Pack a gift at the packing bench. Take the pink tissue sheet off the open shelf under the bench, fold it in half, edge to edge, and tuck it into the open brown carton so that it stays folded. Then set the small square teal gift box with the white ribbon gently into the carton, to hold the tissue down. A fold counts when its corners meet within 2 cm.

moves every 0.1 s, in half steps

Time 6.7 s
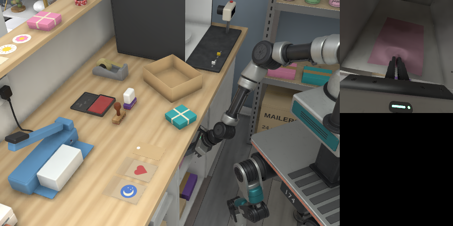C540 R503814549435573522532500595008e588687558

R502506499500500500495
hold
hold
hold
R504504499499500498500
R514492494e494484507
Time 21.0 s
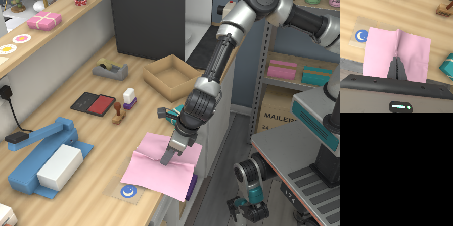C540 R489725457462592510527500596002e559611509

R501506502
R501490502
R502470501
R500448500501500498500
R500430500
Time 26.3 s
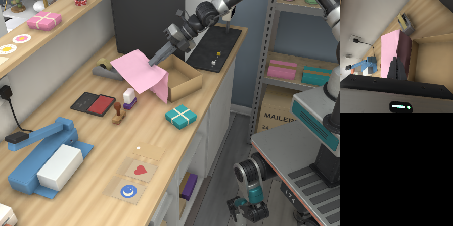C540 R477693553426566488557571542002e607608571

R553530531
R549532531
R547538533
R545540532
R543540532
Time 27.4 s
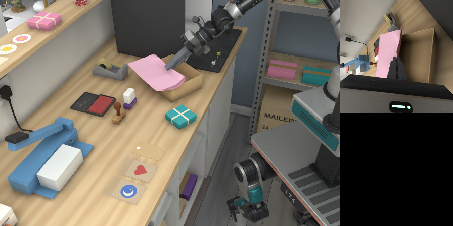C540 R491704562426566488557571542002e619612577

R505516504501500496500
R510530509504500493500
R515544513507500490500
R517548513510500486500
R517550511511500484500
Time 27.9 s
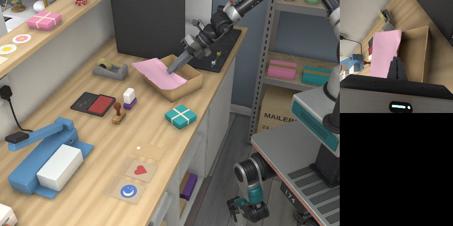C540 R493711564430571491561566545002e616612576

R516552511514500481500
R516552511517500478500e453486476
R514550510520500475500e450486472
R519542514524500470500e450486471
R523530520525500466500e450482466
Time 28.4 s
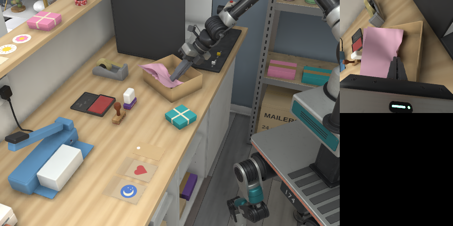C540 R496720567443582500570548553002e607609571

R530518524528500462500e453478463
R534512525528500460500
R534506525530500461500
R532502524528500460500
R527500521525500466500
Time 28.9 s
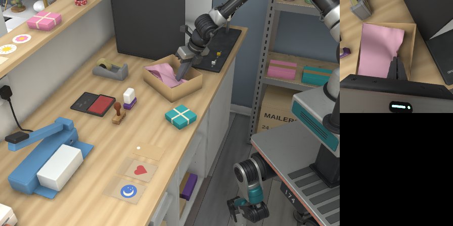C540 R503722572466593517579517559002e598605564

R520498516521502473500
R514498510513502483500
hold
hold
hold
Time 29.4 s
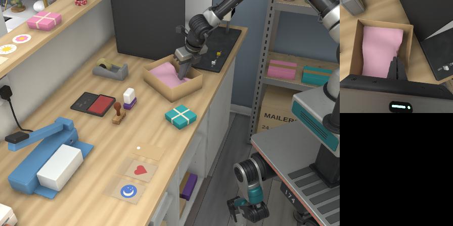C540 R505722573476594524580505560002e594604560

hold
R502502501504500495500
R505504504508500488500
R505506504511500484500
R507504504513500483512
R505502504
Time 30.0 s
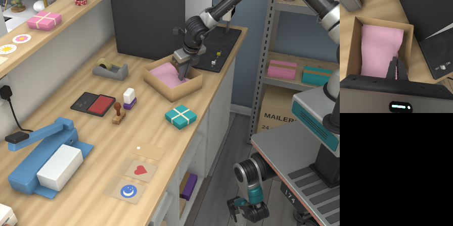C540 R506723574482594529580497560014e590605558

hold
hold
hold
hold
R500496500
R504482495
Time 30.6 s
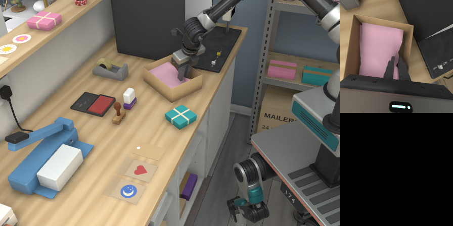C540 R506723574485594531580493560014e588605557

R507462490
R511436483
R515418477
R517402470
R519396464498500501500
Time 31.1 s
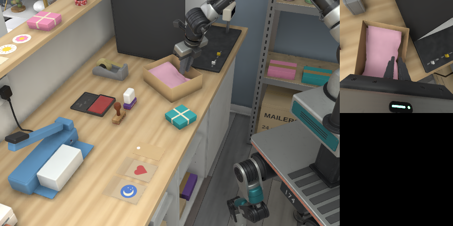C540 R508710571484594531580493560014e593596554

R519408466
R515426471
R510456482
R505478491
hold
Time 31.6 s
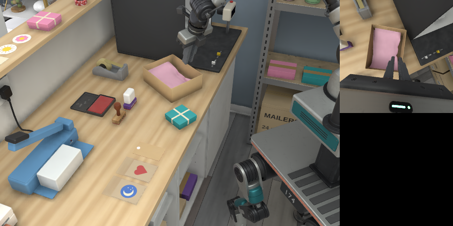C540 R511697565484594531580494560014e599588550

hold
hold
R499500483499498502513
R496500463499498502540
R495500432501498502529
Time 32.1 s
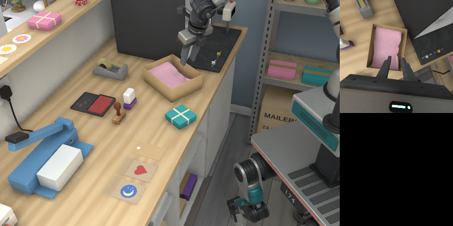C540 R511696563483594530580495560047e599587549

R492500408503498505534e484486470
R491502389503496505500e478484462
R492504381503496505523
R492508374503496505500
R492514372500496506508
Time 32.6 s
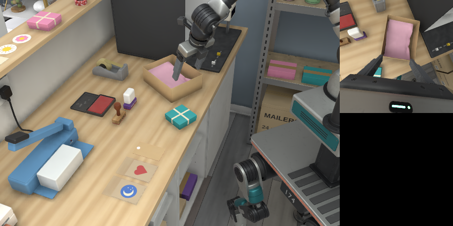C540 R509697542479593532579496562099e595584541

R490518372500496506500
R492522374500496506503
R492526379503496505500
R492528387503496505500
R493524404501496504500
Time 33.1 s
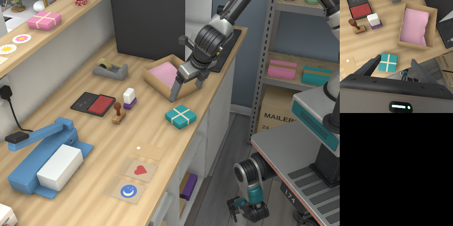C540 R507701517475591532577499564110e586584531

R495518425
R499510456499498502500
R500506479499498502503
R500502494
R501500498500500500500
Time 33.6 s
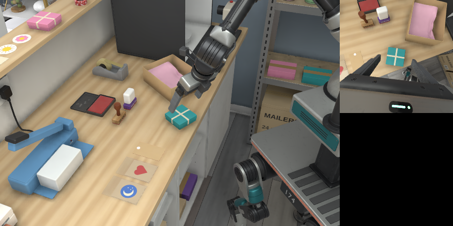C540 R507704508473591532576500565113e582585526

hold
hold
hold
hold
R496514505
R491532508
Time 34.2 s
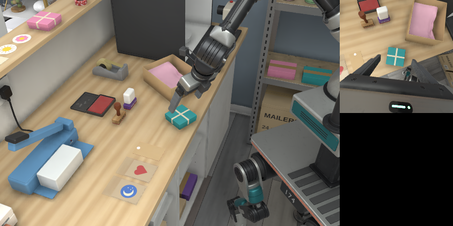C540 R507704508473591532576500565113e582586526

R487556515500502500500e467540511
R483574516500504500500
R485578516
R485574514
R491562510
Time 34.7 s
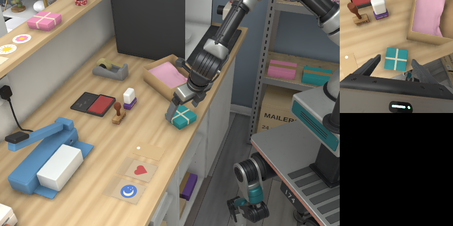C540 R504717510474591533577500563113e575595528

R493550508
R496532505
hold
hold
hold
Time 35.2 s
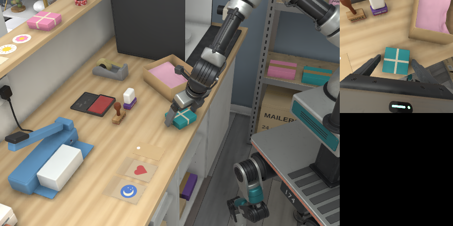C540 R503724512473591533577500563113e572599528

hold
R500500500500500500497
hold
hold
R500500500500500500497
hold
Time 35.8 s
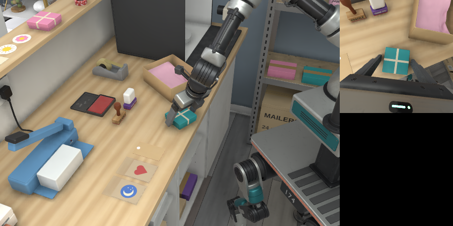C540 R503724512473591533577500563107e572599528

R500500500500500500497
hold
R500500500500500500497
hold
R500500500500500500497
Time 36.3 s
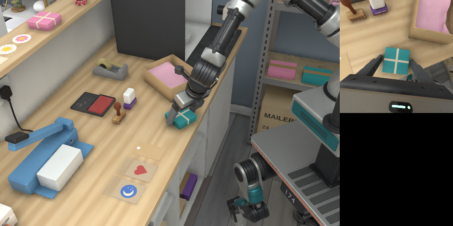C540 R503724512473591533577500563101e572599528

hold
R500500500500500500497
hold
R500500500500500500497
hold
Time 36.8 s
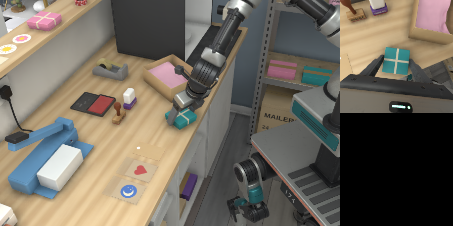C540 R503724512473591533577500563092e572599528

R500500500500500500497
hold
R500500500500500500497
hold
R500500500500500500497
hold
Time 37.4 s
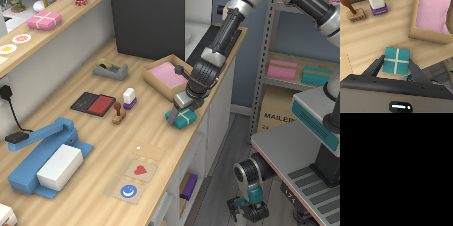C540 R503724512473591533577500563084e572599528

hold
R500500500500500500497
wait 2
R500482500
R500460500
R500424500
R499398502
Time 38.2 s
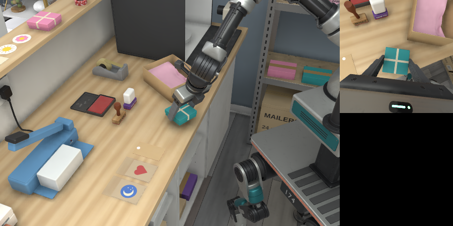C540 R503716512473591533577500563084e574595528

R499382518
R497382539500502500500
R491404571500504500500
R489432599500506500500e548478542
R487462621500506500500
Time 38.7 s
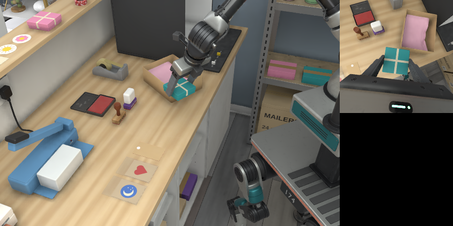C540 R502697523474591533579500562084e586585531

R485478633500506500500
R484490637500506500500
R484492639500508500500
R484494639
R485500635502506501500
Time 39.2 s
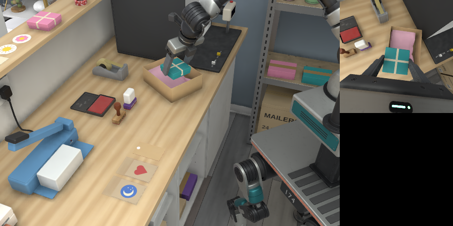C540 R498694551476591534581500558084e591587542

R486524625502506501500
R486552609502506501500
R487584578
R490604547
R492600521
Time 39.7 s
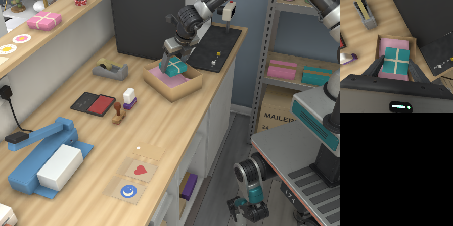C540 R496708569477591535583500556084e588597550

R495586509
R499564504
R500548500
R500538500
R501532498
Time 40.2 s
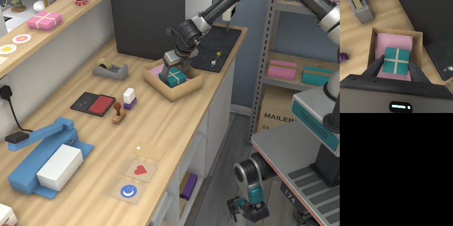C540 R495720569477591535583500556084e584604551

R501524498
hold
hold
hold
R500502500498500499514
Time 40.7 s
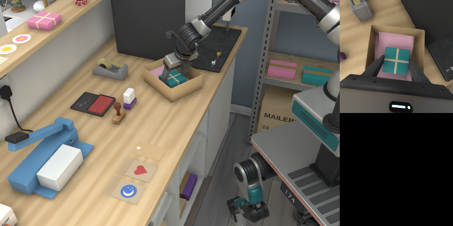C540 R496722569477591535583500556084e583605551

hold
hold
hold
R500496500
R501478496
R502456492e517476499
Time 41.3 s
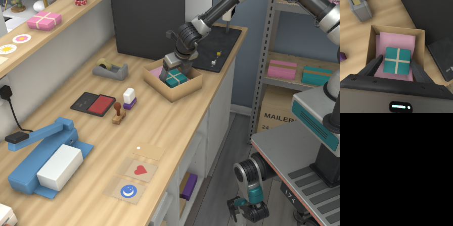C540 R496721569477591535583500556098e583605552

R506424487e529458494
R510402482e537444488
R516384474e546432480
R524378463e549426475
R530378455
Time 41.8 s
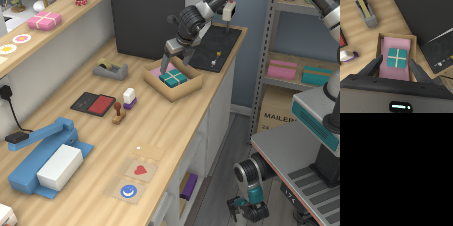C540 R498702565476591535583500556098e590594549

R533382451
R530400455
R525424464
R515454477
hold
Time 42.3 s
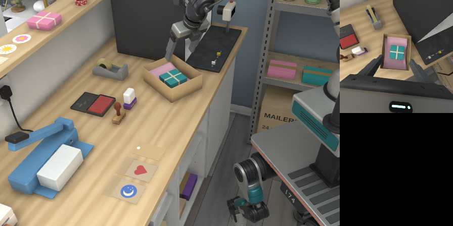C540 R503683557476591535583500556098e599582543

hold
hold
hold
hold
hold
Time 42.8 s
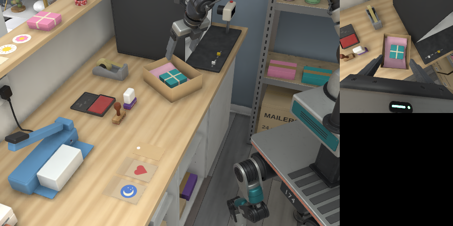C540 R504682556477591535583500556098e600581543

hold
hold
hold
hold
hold
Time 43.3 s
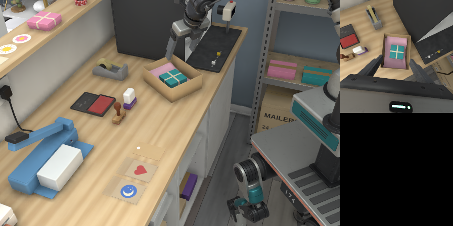C540 R504682556477591535583500556098e600582543

done
